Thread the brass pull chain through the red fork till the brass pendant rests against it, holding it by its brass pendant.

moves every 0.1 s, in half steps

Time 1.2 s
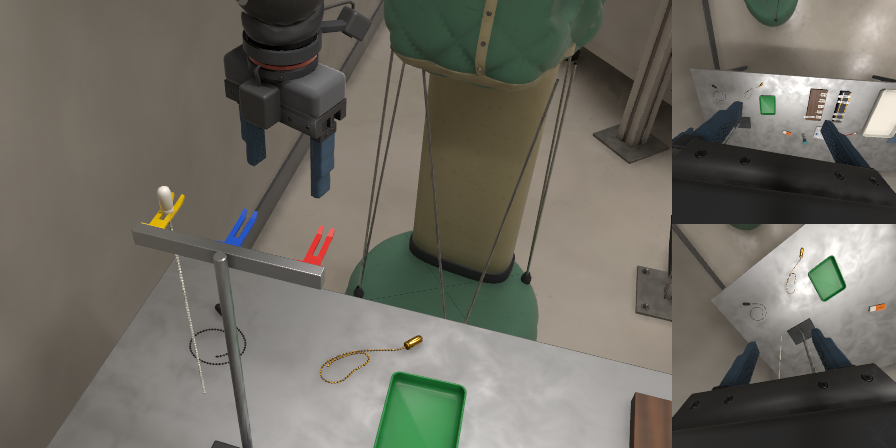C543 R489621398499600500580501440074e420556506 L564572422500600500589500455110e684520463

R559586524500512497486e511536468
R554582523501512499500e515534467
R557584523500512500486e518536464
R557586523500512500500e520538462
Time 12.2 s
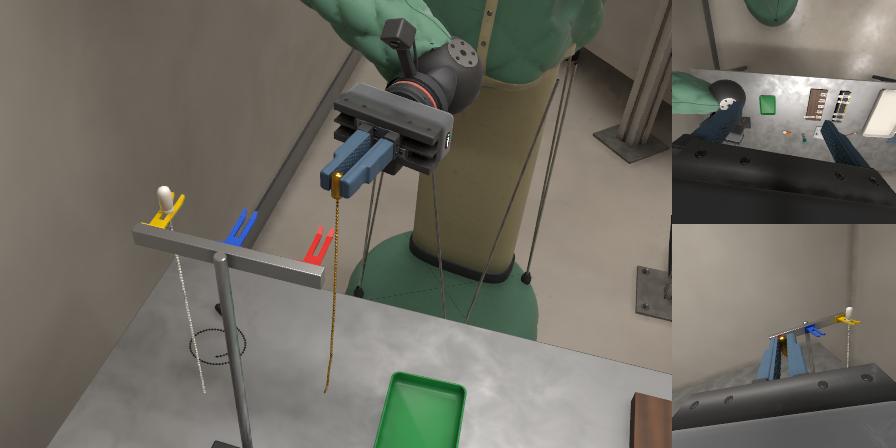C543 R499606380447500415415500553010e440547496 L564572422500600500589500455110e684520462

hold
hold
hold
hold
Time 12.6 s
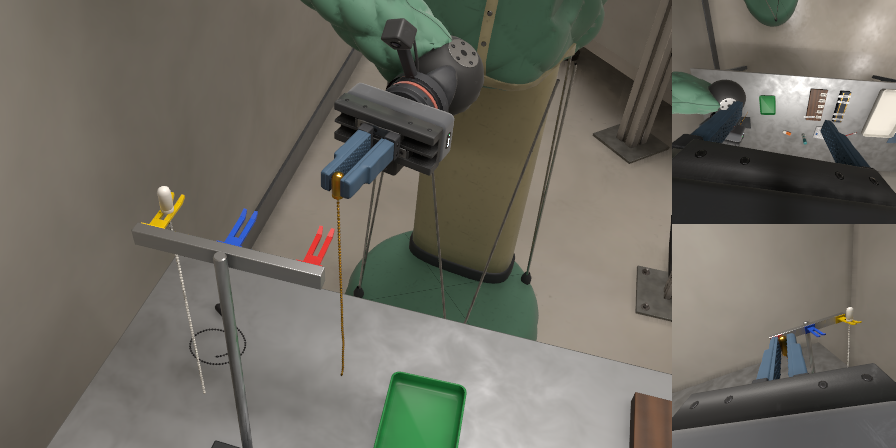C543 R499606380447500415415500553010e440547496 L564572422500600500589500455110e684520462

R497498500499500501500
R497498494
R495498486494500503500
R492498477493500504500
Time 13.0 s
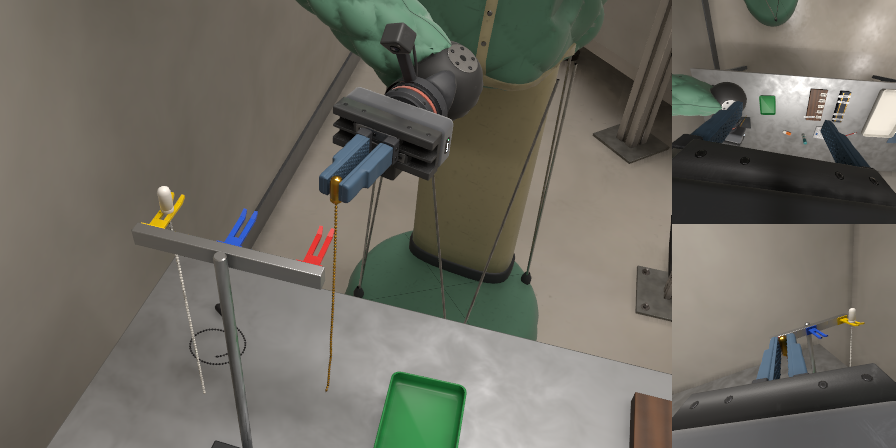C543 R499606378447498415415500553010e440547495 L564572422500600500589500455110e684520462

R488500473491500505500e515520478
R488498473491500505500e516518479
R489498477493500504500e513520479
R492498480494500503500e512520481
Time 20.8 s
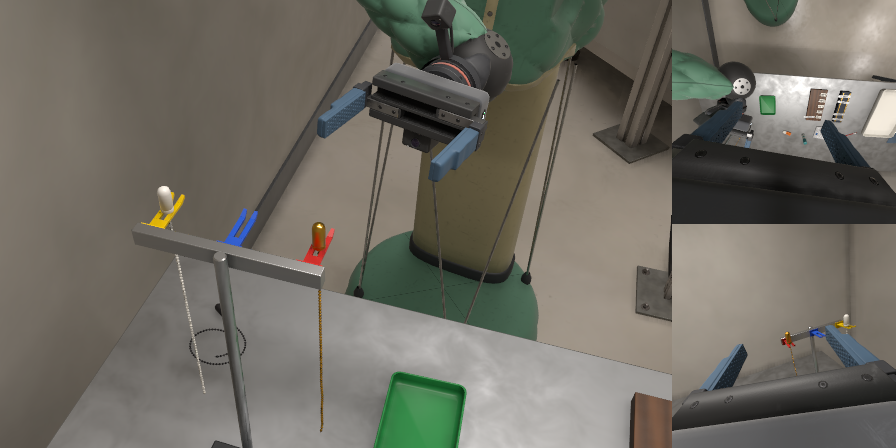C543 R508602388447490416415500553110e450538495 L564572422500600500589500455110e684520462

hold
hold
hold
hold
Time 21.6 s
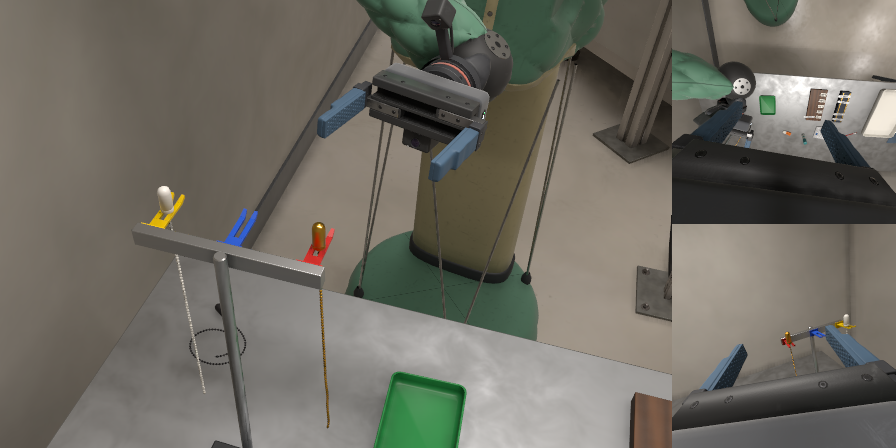C543 R508602388447490416415500553110e450538495 L564572422500600500589500455110e684520462

hold
hold
hold
hold
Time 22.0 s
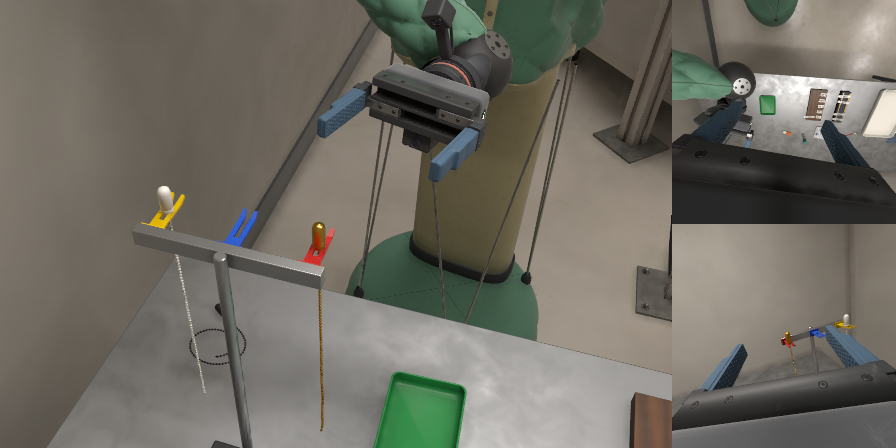C543 R508602388447490416415500553110e450538495 L564572422500600500589500455110e684520462

done
